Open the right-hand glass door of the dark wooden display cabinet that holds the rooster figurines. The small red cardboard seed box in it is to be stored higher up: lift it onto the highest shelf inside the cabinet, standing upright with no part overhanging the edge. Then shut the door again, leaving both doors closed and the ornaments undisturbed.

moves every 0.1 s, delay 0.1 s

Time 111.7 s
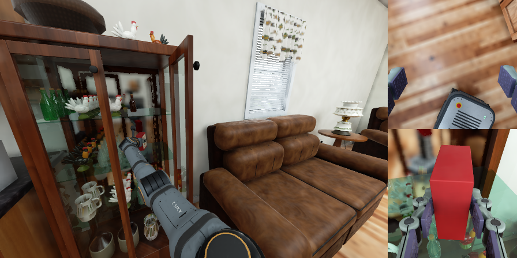C516 R410578454485526595599500515040e470573338 L394564178452587500490494599106e474522116

hold
hold
R504495496501501500500
R506493494501503500500
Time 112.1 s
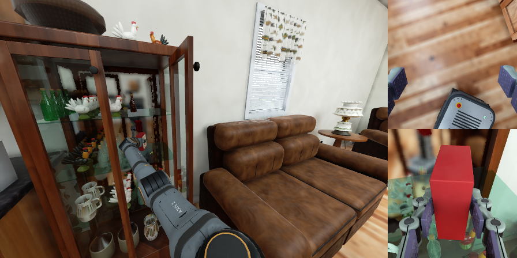C516 R411578454485526596599500515040e471573338 L394564178451587500490494599106e473522115

R511489488501507500500
R516485482501511500500
R523479472500515500500
R528474463500518500500
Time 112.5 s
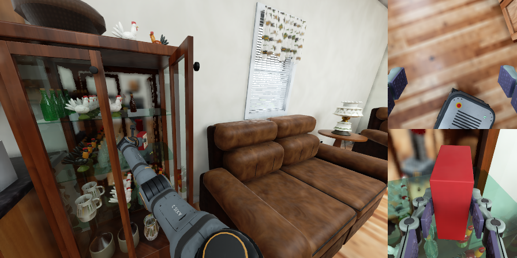C516 R413575451492525596600500508040e471577337 L394564178451587500490494599106e473522115

R531470455500519500500
R532468449501519500500
R532466445501518500500
R531464443500517500500
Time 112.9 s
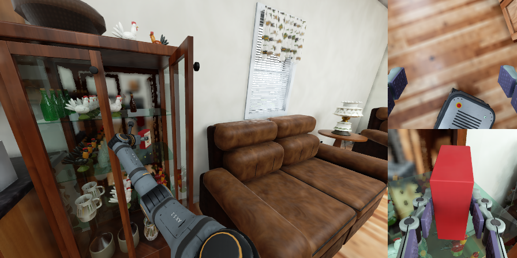C516 R422567438510525596600500490040e472586335 L394564178452587500490494599106e474522115

R530461442500516500500
R529458444499514500500
R526455448499512501500
R524452455499509501500
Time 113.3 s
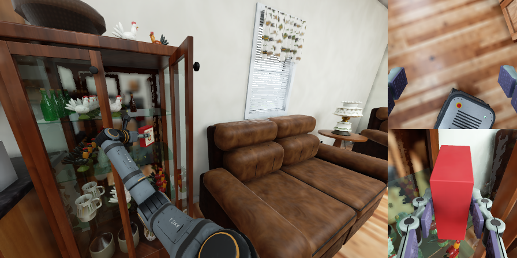C516 R430555421524526594597500475040e471590332 L394564178452587500490494599106e474522116

R520448464500506501500
R517443472
R514436480501500500500
R511430488501496500500
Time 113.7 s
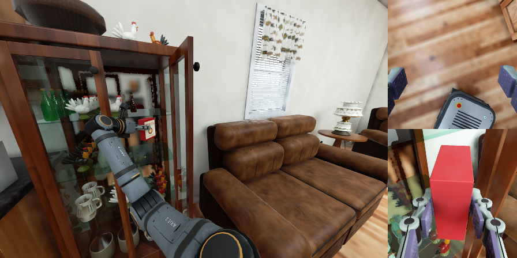C516 R436540411529527592595501469040e466586330 L394564178452587500490494599106e474522116

R508427496501493500500
R505428504501491499500
R501435511501489499500
R498444518502488499500
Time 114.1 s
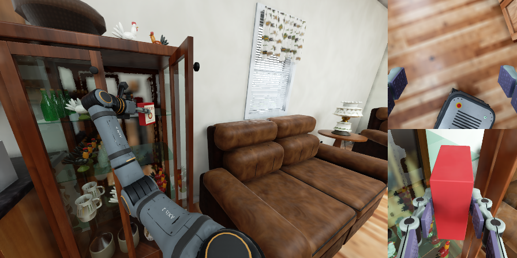C516 R438519410524527593597500475040e462573330 L394564178451587500490494599106e473522116

R494452527502486500500
R491459536501484500500
R487467545501481500500
R484476552501479500500
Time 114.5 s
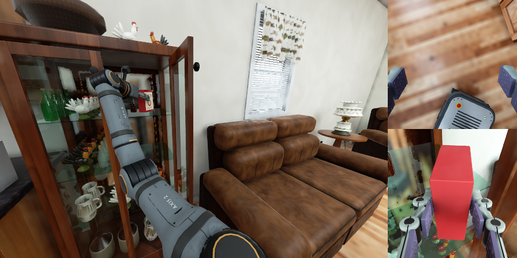C516 R436504418511526596599500489040e462558331 L394564178451587500490494599106e473522116

R483487554501478500500
R483498553501479501500
R485509547501482501500
R488517539501485501500
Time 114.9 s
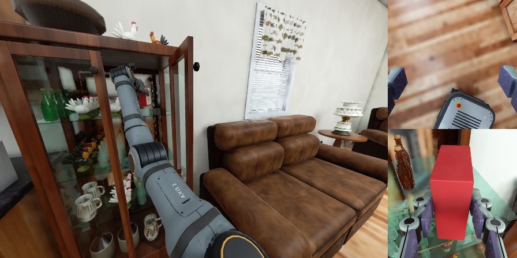C516 R430501435490526596599499510040e468545334 L394564178451587500490494599106e473522115

R490520529501489501500
R493521521
R495520514
R497518509
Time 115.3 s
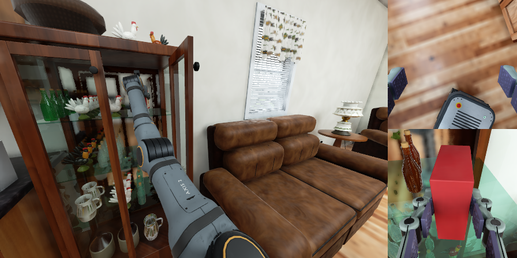C516 R427507444479526594598500521040e473542336 L394564178451587500490494599106e473522115

R498515505
R499512503
R501510500
R501507499
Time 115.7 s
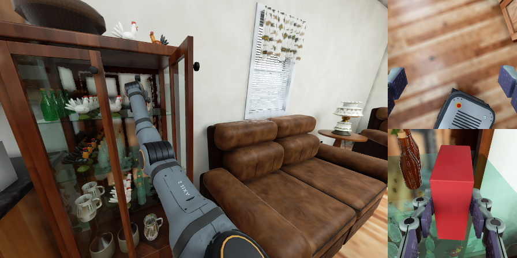C516 R426512446479526594598500522040e474545338 L394564178451587500490494599106e473522115

R502504498
hold
hold
hold
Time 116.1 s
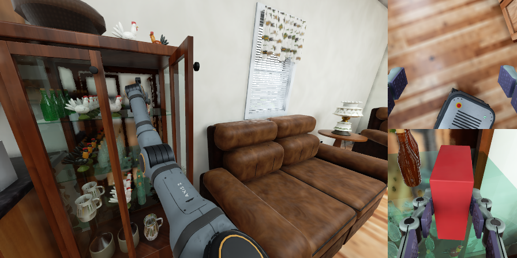C516 R426514446479526594598500522040e474548339 L394564178451587500490494599106e473522115

hold
R501500498
R501502498
R501503498
R501502498
hold
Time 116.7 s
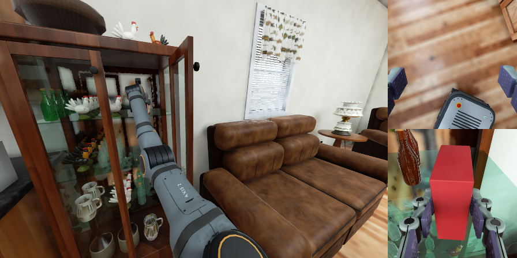C516 R426514446479525594598500522040e473550339 L394564178451587500490494599106e473522115

hold
hold
R501502500500500500524
hold
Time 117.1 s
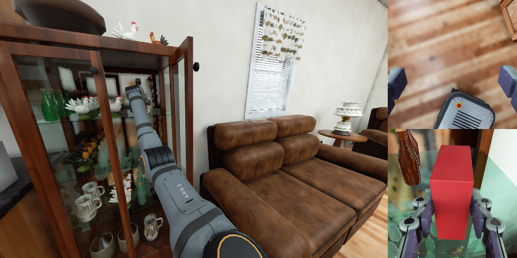C516 R426514446479525594598500522040e473551339 L394564178451587500490494599106e473522116

hold
R501499499
hold
hold
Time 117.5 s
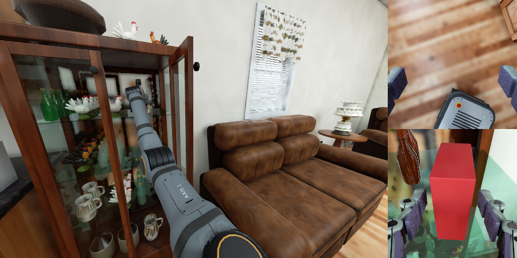C516 R426515447479525594598500522064e474551339 L394564178451587500490494599106e473522115

R501498498
R501498496
R502497491
R505493482499500500500
R508489472497500501500
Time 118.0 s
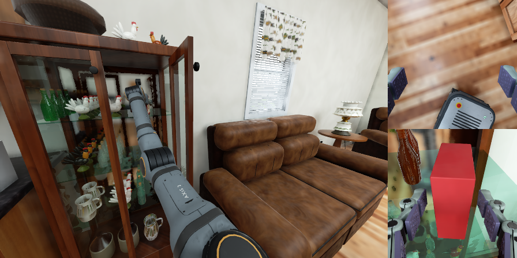C516 R426515446479525594598500522064e473552339 L394564178451587500490494599106e473522115

R514479461492501504500
R519469453487502508500
R523458449483502510500
R526450448482502510500
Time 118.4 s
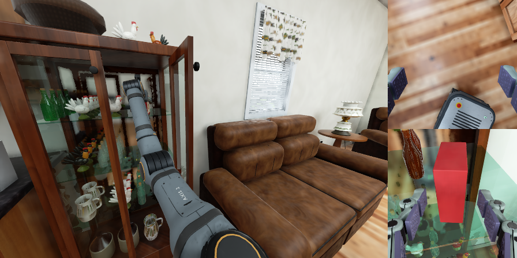C516 R429510436478530593598505521064e472554339 L394564178452587500490494599106e473522115

R528445450482501509500
R529443451484500508500
R530441454488498508500
R531440456491497509500
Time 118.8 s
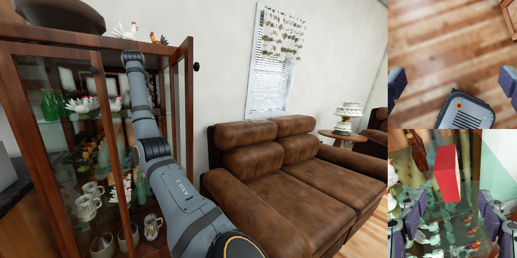C516 R437495421476544587597518518064e472539334 L394564178451587500490494599106e473522116

R532439458494496510500
R533438460496495511500
R534438461499494512500
R535438463502493513500
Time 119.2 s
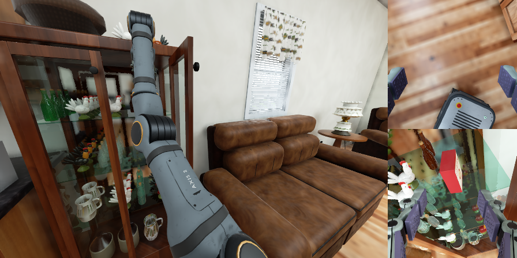C516 R446477409468548582594529519064e477522327 L394564178452587500490494599106e473522116

R537439465504492515500
R540440469505492517500
R543442472506491519500
R546446476506490520500
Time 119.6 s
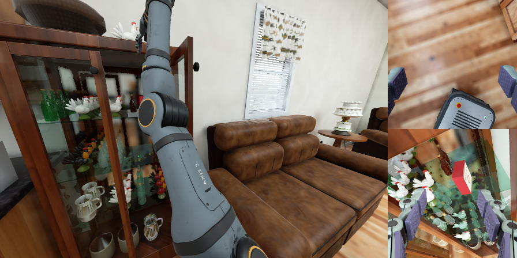C516 R458456397454539580585544528064e488508321 L394564178452587500490494599106e473522116

R548455481506489521500
R549464487506488521500
R551475492505487521500
R552485497504486521497
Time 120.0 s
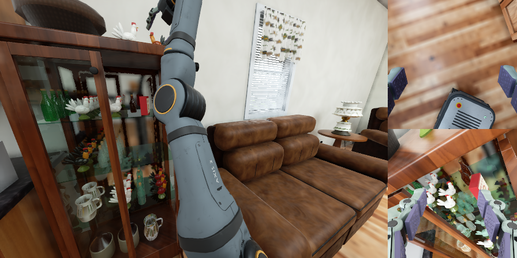C516 R470444392440524576572557539064e494505321 L394564178452587500490494599106e473522116

R552496500503485520497
R551506501502483519500
R547516501502481518500
R542523501501480517500
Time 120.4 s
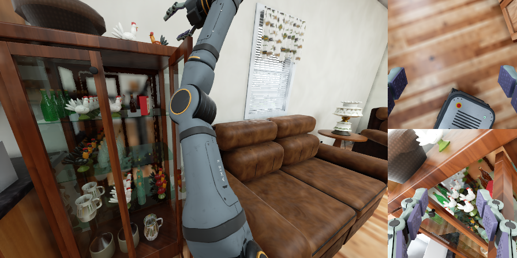C516 R485441391426507566552569551061e501509328 L394564178452587500490494599106e473522116

R536529499499479516500
R530533497497479514500
R526535494496478513497
R522536491495478511500
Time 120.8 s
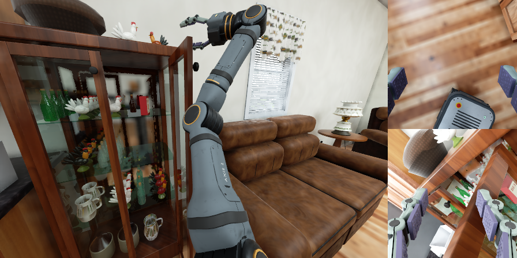C516 R497449391413493550527576559061e508520339 L394564178452587500490494599106e473522116

R519537487493477509500
R516537483492476507500
R513536480491475504500
R511535477490474502500
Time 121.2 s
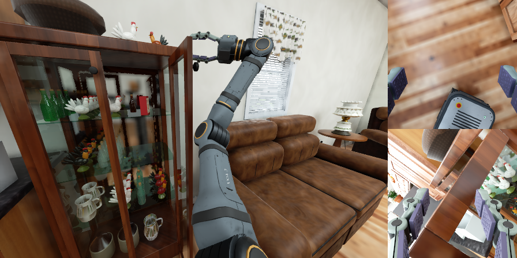C516 R503461387405484527503582557058e518538349 L394564178452587500490494599106e473522116

R509533475490474499500
R507531474489475497500
R506528475490477495500
R505523477492480495500
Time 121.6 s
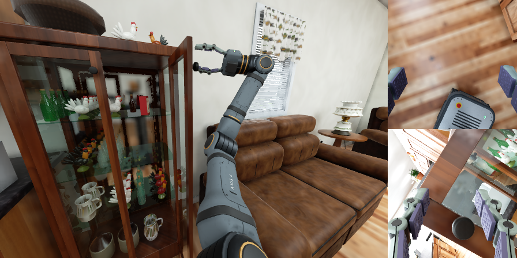C516 R506471380401486504489588547058e525546351 L394564178451587500490494599106e473522116

R504518482494484496500
R503512487496488497500
R502507492
R501503495
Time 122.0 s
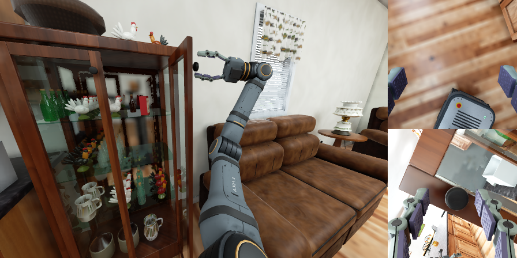C516 R507476376401489489486591540058e527548351 L394564178451587500490494599106e473522116

hold
hold
hold
hold
hold
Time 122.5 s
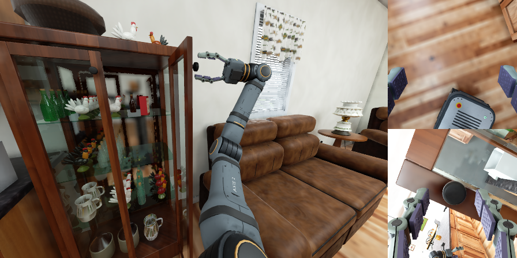C516 R507477375401490486485591538058e528548351 L394564178451587500490494599106e473522116

R500499498
hold
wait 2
R499499498
R497499498
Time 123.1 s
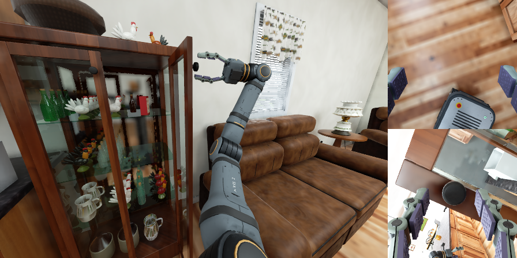C516 R507477375401490486485591538058e528549351 L394564178451587500490494599106e473522116

R494499498499500499500
R492499497
R492499497
R494499498
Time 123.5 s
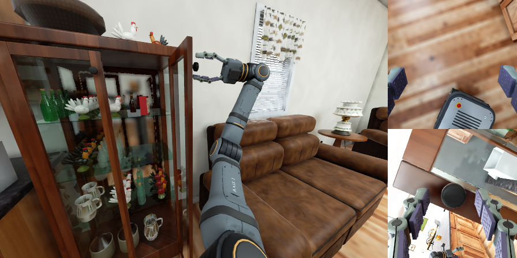C516 R505477375401491486486592538058e528549351 L394564178451587500490494599106e473522116

R497499498
hold
hold
R501499498500500501465
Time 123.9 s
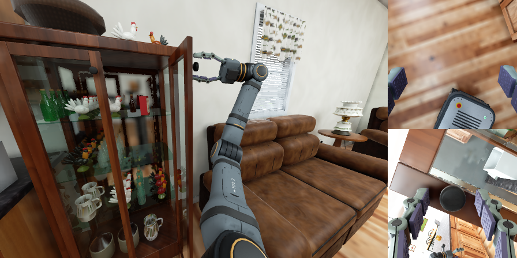C516 R503477374401491486486592537058e529551351 L394564178451587500490494599106e473522116

hold
hold
hold
hold
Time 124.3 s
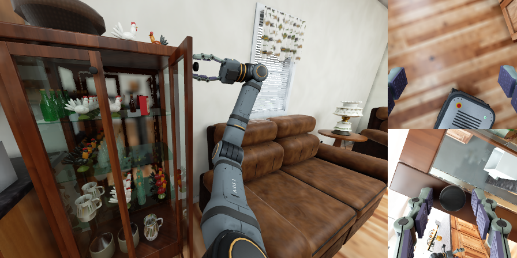C516 R503477374401490486486592537036e530552351 L394564178451587500490494599106e473522116

hold
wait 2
R501498498500500500494
hold
hold
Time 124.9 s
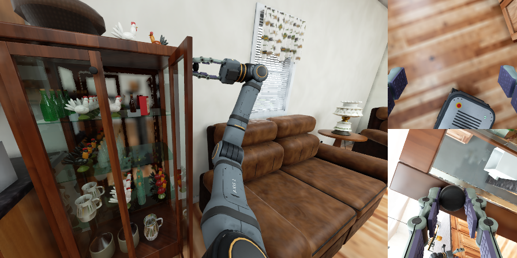C516 R503478374401490486486592537029e530552351 L394564178451587500490494599106e473522116

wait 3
R500498498
hold
hold
R497498497501500499500
R492498495501499498500
R483498492502499496500
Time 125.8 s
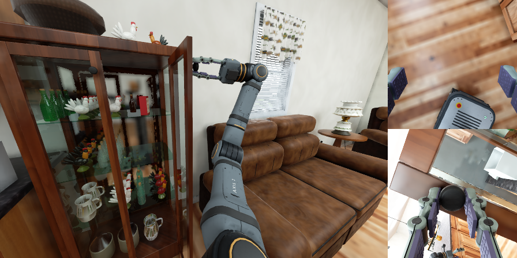C516 R503477374401490486486592537029e529551351 L394564178451587500490494599106e473522116

R473498488502499494500
R462498485502499493500
R452498484502499491500
R445498485502500491500
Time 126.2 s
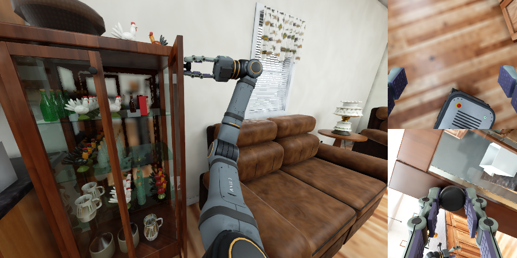C516 R495477371401497485491592539029e526550352 L394564178451587500490494599106e472522116

R441498488501502490500
R439498492500504491500
R439498496500506492500
R439498500499507493500
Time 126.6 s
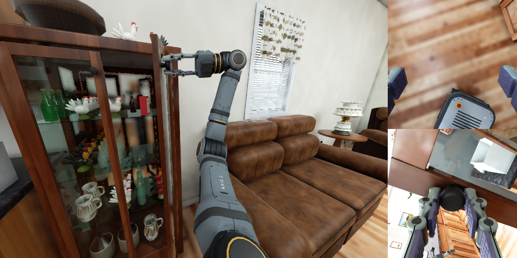C516 R478477368401507487501592540029e516548352 L394564178451587500490494599106e473521116

R440497504499509493500
R440497509498510494500
R441497513498512495500
R442497517498513496500
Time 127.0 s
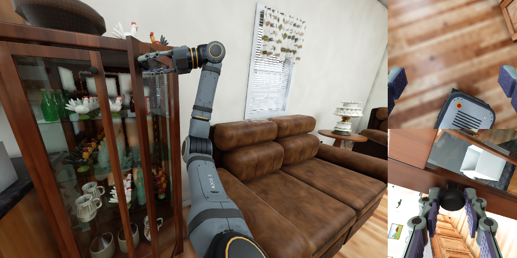C516 R459477369401515496512591539029e504546351 L394564178451587500490494599106e473521116

R444497521498515496500
R446497525498516497500
R448497528498518498500
R450497531498519499500
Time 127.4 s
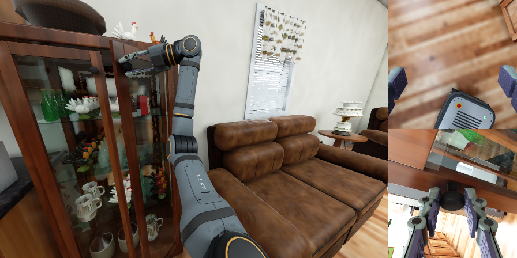C516 R439477377403520513524591533029e489542346 L394564178451587500490494599106e474522116

R453497534498520499500
R458497535498520500500
R463497536499520500500
R469497535499519501500
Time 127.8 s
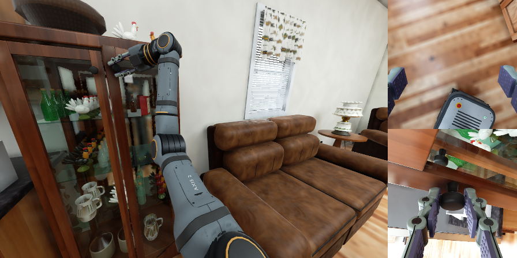C516 R426477386407522530531591527029e482540341 L394564178451587500490494599106e474522116

R474497533500518501500
R479497529500517501500
R484497526501516501500
R488497521501513501500
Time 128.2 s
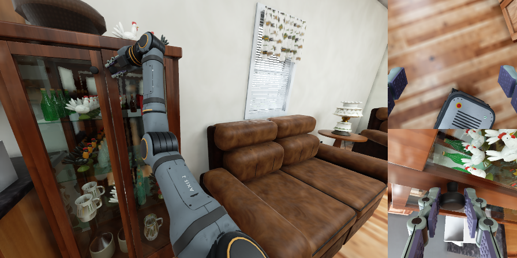C516 R417477396415523547535591520029e477537337 L394564178451587500490494599106e474522115

R492497516501511501500
R495497511501508501500
R498497507
R500497503501503501500
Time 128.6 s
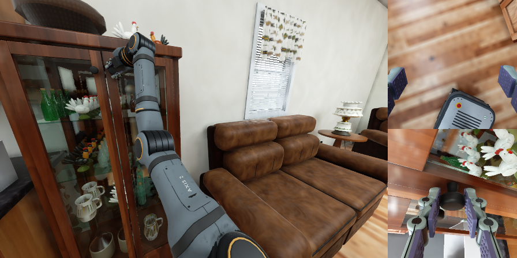C516 R413477402421522557537591516029e474535334 L394564178451587500490494599106e474522115

R502497501
hold
hold
R502498499501500501529
hold
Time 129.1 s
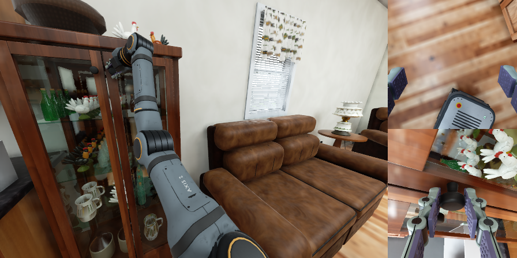C516 R413477402422522558537591516029e474535334 L394564178452587500490494599106e474522115

hold
hold
hold
R500501500
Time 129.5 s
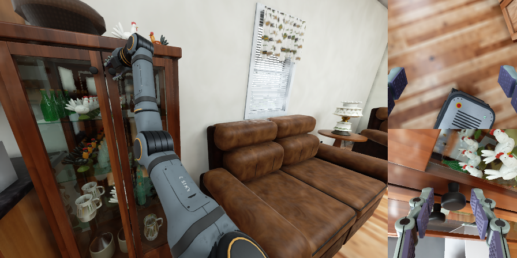C516 R413476402421521558536592516053e473536334 L394564178451587500490494599106e473522116

R501500500
R505499498
R509497494
R516495487
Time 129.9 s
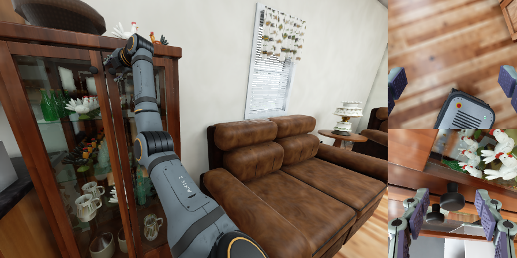C516 R413477402421521558536592516058e473536334 L394564178452587500490494599106e473522116

R522493481500500500515
R528492472
R532492465500500499524
R531493460
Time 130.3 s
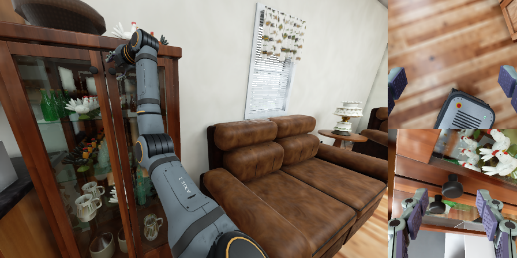C516 R420475397422520559536592517065e474538335 L394564178452587500490494599106e473522116

R529495460500500499518
R524496464
R519498469499499500503
R514499477
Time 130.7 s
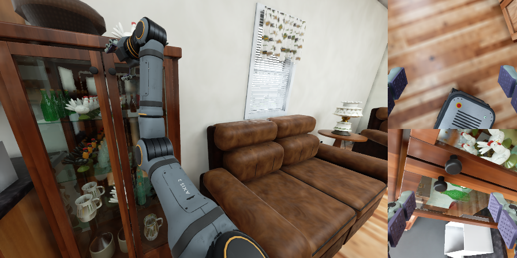C516 R428473385422520559537592517089e473541336 L394564178452587500490494599106e473522116

R510500484
R506500490
hold
hold
